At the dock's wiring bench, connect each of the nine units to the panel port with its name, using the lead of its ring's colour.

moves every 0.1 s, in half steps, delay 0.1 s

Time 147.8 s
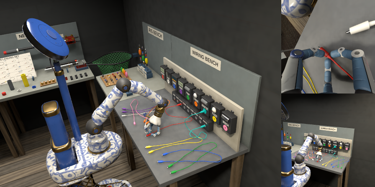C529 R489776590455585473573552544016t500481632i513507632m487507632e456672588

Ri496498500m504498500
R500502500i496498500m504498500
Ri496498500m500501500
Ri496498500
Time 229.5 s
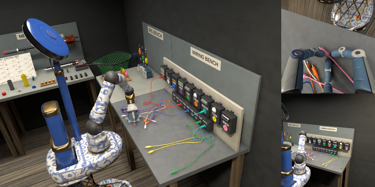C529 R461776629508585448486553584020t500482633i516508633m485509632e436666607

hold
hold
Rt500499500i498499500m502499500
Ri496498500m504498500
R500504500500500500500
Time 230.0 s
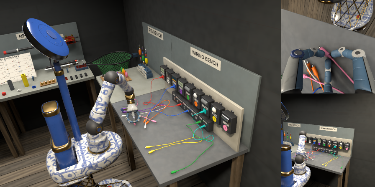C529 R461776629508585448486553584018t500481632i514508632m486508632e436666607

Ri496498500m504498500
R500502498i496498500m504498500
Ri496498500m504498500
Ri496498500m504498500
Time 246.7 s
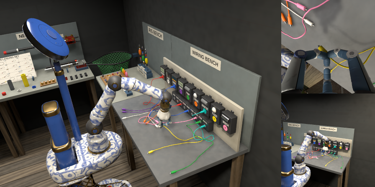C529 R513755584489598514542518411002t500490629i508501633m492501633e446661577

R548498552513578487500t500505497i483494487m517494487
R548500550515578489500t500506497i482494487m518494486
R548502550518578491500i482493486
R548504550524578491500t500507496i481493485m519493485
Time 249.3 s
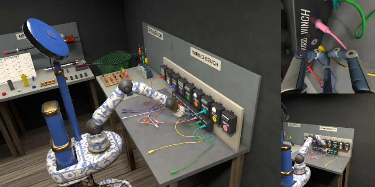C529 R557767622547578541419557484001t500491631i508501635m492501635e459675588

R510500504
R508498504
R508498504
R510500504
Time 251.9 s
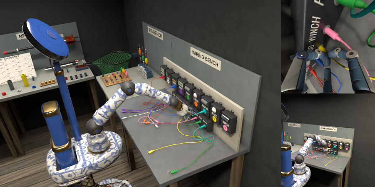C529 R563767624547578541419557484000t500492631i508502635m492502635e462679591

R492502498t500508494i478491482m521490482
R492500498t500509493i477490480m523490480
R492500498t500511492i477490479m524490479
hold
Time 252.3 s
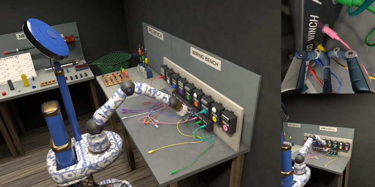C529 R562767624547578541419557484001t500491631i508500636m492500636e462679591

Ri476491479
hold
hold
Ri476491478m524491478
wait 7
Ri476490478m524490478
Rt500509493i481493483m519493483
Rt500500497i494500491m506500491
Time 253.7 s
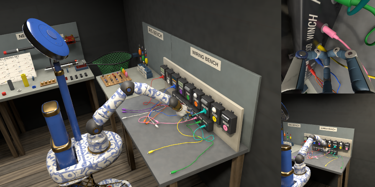C529 R562768624547578541419557484001t500491632i508500636m492500636e462679591

Rt500493500i506507496m494507496
Rt500491501i508508497m491509497
Ri509509499m491509499
Ri505506501m494505501
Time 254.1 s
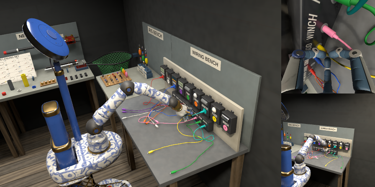C529 R562767624547578541419557484013t500484632i513505632m487506632e462678591

Ri502503501m498502501
Ri500501501m500500501
hold
hold
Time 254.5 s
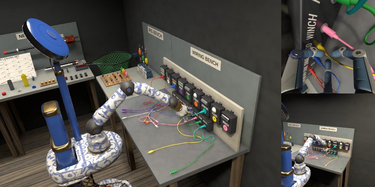C529 R562767624547578541419557484021t500482632i516509633m484509633e462678591

hold
hold
R494492496
R487482489
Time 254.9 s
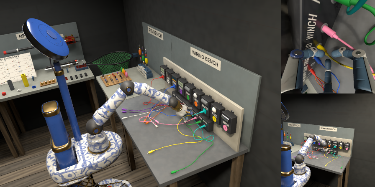C529 R561767624547578541419557484021t500481632i516509633m484509633e461678590

R469470472494494500500
R452462460486484497500
R441466447474466497500
R435478439462448496500
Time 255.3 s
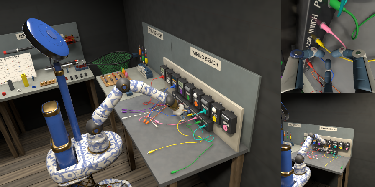C529 R552760616543581539423556468021t500481632i516509633m484509633e454669587

R437486437456436496500
R441490439454430498500
R445494439456426500500
R449496441460424504500
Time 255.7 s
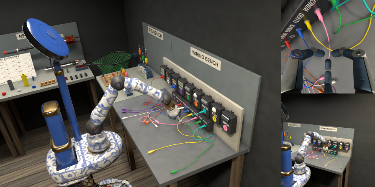C529 R540758604530590530448542426021t500481632i516509633m484509633e449665584

R451498444464422506500
R453498446466418508500
R453498446469418511500
R455498446473418511500
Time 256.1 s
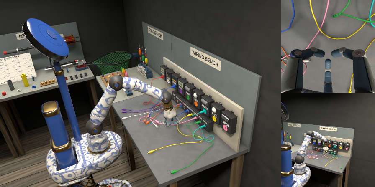C529 R527758590510598517507516402021t500481632i516509633m484509633e447663580

R457500446479418515500
R457500446483418517500
R455502444485416521500
R455502444489416523500
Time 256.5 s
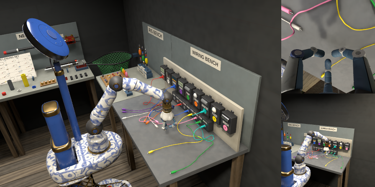C529 R519758580494600506555508417021t500481632i516509633m484509633e447663578

R455502444493418526500
R455502442497418528500
R453502440503418530500
R451504438504422532500
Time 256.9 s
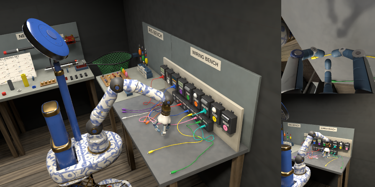C529 R507758566474596492593523470021t500481632i516509633m484509633e449664573

R449508433508424534500
R447514431510426537500
R453526438512434535500
R460538450511446531500
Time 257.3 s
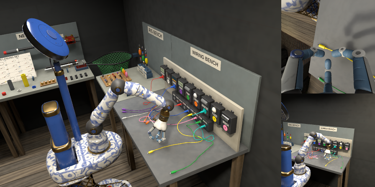C529 R496761552458589481586546522021t500481632i516509633m484509633e452665569

R475538469507466520500
R491534486504484510500
R498520498
R500508500
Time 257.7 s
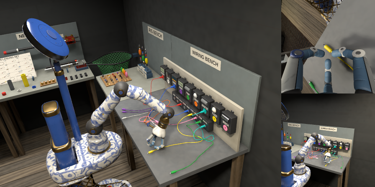C529 R492768547452585477576553538021t500481632i516509633m484509633e455668567

hold
hold
R498506498
R494514496500502500500
R494524494
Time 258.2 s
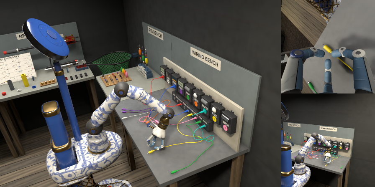C529 R492769547452585477576553537021t500481632i516509633m484509633e456669567

R496530494500502500500
R498530496
R498524500
R498516500
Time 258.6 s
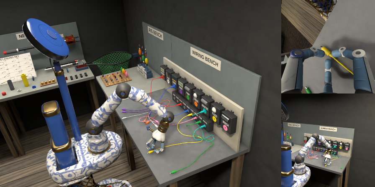C529 R491775546452585478577553536021t500481632i516509633m484509633e458670567

R500510500
hold
Rt500501500
hold
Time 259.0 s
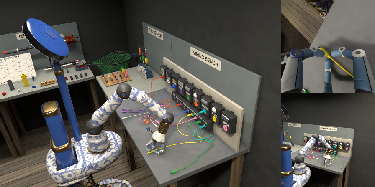C529 R491776546452585478577553536020t500481632i516508632m484508632e459671567

Ri499501501m500502501
Rt500500501i497500500m503500500
Rt500500501i496499500m504499500
Rt500500501i496499500m504499500
Rt500500501i496498500m504498500
Rt500500501i496498500m504498500
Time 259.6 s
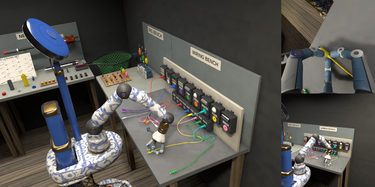C529 R491776546452585478577553536015t500481632i512507632m488506632e459671567

Rt500500501i496498500m504498500
Rt500500501i496498500m504498500
Ri496498500m500501500
Rt500503499i497498498m504499498
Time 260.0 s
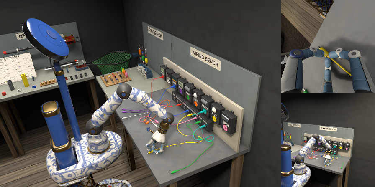C529 R491776546452585477577553536011t500480632i509505633m490505633e459671567

Rt500505498i495498496m506498496
hold
hold
R500490500
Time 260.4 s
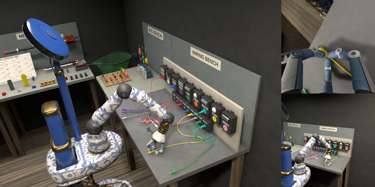C529 R491777546452585477577553536009t500484630i509505632m490505633e459671567

R502474500502498500500
R512448503506484496500i495498497m506498497
R526430505514466493500t500502500i494497496m507497496
R542426508521446489500i493497496
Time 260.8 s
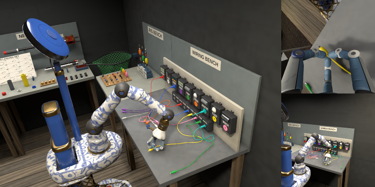C529 R494767547457587476573549549007t500485630i509504632m491504632e453667567

R554434507523430489500t500503499i492497495m508497495
R562446507521420489500t500503499i491497494m509496494
R564456507517416487500t500503499i490496494
R564464507511416487500t500504499i489496493m511495493
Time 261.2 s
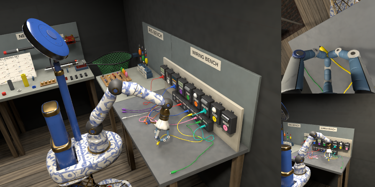C529 R506756548476593473543535583005t500487630i509503633m491503633e448662566

R564468507505416488500t500503499i488496492m512495492
R564474507498414490500t500503499i487496491m513496491
R564476507494414490500t500503499i486496491m514495491
R562478507488416491500t500504499i485495490m514495490
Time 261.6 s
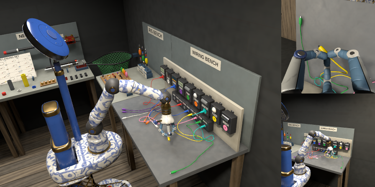C529 R520749549503595469487531594002t500490629i509501633m491501633e444660565

R562480507482414491500t500504498i485495489m515495489
R562482507478416491500t500505498i484494488m516494488
R562480505472418491500t500506497i483494487m517494487
R564482507466420492500i482494486m518493486
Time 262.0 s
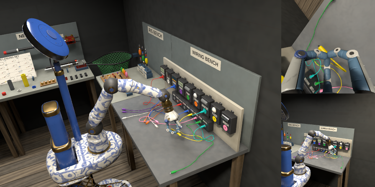C529 R537744551532589466433546558002t500491629i508501633m492501633e441659564

R562484509460422492500t500507496i481493485m519493485
R566486511456424494500i481493484m519492484
R568486511452428494500t500508495i480492483m520492483
R572488511446432493500t500509494i479492482m521492482
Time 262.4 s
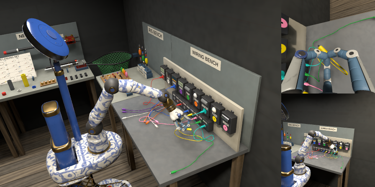C529 R552740553555576464418557497001t500491629i508501634m492501634e444660565

R573490514442436493500
R579490518440442493500
R579492520442450495500m521491482e541530514
R577496524454462496500
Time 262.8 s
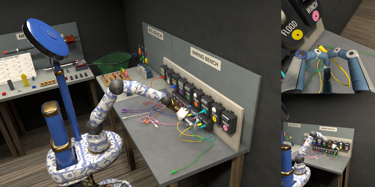C529 R569737556572558463433546441001t500491629i508501634m492501634e451665568

R567498521470476497500
R549500518
R532500510496498498500
R514500505
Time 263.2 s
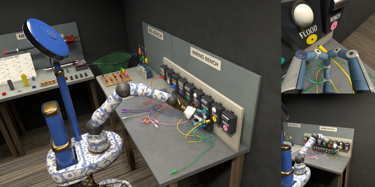C529 R580737560577553464441537429001t500491630i508501634m492501634e458671570

R504500502
hold
hold
hold
hold
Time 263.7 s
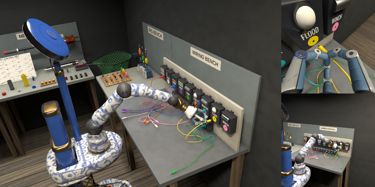C529 R580737560577552464441538429001t500491629i508501634m492501634e459671570

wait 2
R504500500
R508500502
R510500504
R510498506
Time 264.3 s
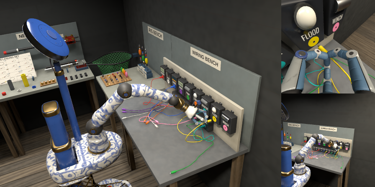C529 R582737561577552464441538429001t500491629i508501634m492501634e460672570

R510498504
R508500504
R510500504
R510500504
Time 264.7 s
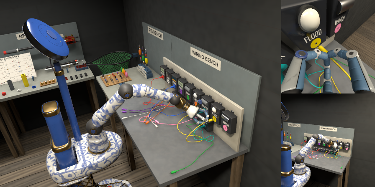C529 R583737562577552464441538429001t500491629i508501634m492501634e461673570

R510500502
R508498502
R508498504
R508500504
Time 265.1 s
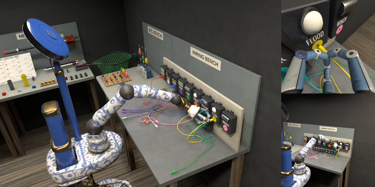C529 R585737562577552464441538429001t500491629i508501634m492501634e462675570

R510500504
R512500505
R512500507
R514500507
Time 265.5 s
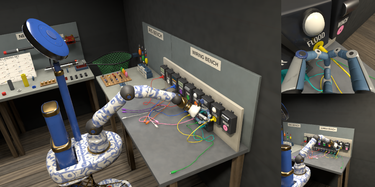C529 R587737563577552463441538429001t500492629i508502634m492502634e464676570

R516500507i478491482
R518500509
R520502509
R520504507i478490481m522490481
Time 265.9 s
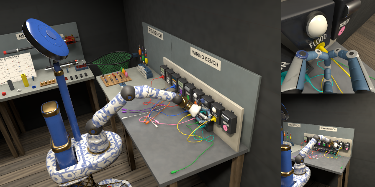C529 R588737563577552463440538429000t500493629i508503634m492503634e464677571

R520502509
R524502509
R504504500500500500500t500507495
R504504500
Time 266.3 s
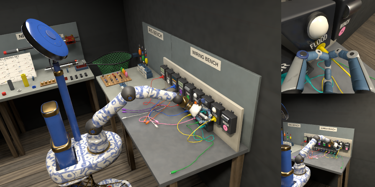C529 R588737563577552463440538429000t500494629i508504634m491504634e465678571

hold
R506502504
hold
R506502504500498500500
hold
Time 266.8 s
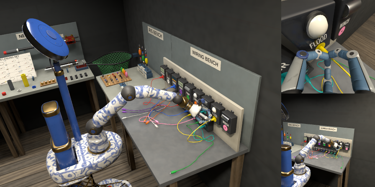C529 R588737563577552463441538429000t500493629i508503634m492503634e465677571

R504502502
R500502500
R496500500
R492500498
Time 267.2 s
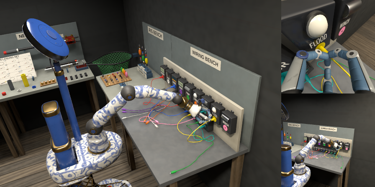C529 R588737563577552464441538429000t500493630i508502634m492502634e464677571

R492500498m522490481
R492500498t500509493i478490480
hold
Rt500510493m522491480
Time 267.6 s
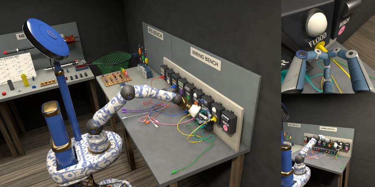C529 R587737563577552464441538429001t500491631i508501635m492501635e464676571

hold
hold
Ri477491480
hold
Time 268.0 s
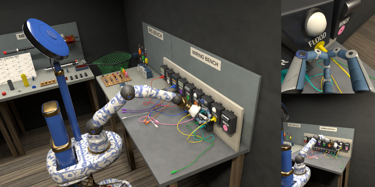C529 R587737563577552464441538429001t500491631i508501635m492501635e463676571

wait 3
Rm523491480
hold
Rt500511492
hold
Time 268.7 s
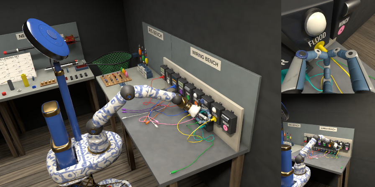C529 R587737563577552464441538429001t500491631i508500635m492500635e463676571

hold
hold
hold
hold
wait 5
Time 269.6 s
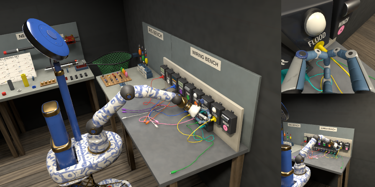C529 R587737563577552464441538429001t500491631i508500635m492501635e463676571

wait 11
Ri477490480
Rt500508494i482493484m518493484
Rt500500498i494500492m505500493
Rt500492501i505507497m494507497
Rt500491501i508508497m492508498
Ri509509499m491509499
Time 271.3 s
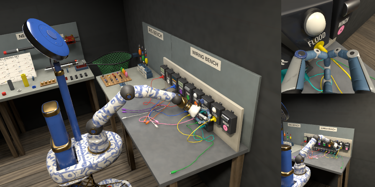C529 R587737563577552464441538429005t500488631i509503632m491503632e463676571

Ri506505501m495505501
Ri502502501m498502501
Rm500500501
Ri499500500
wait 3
R490494504
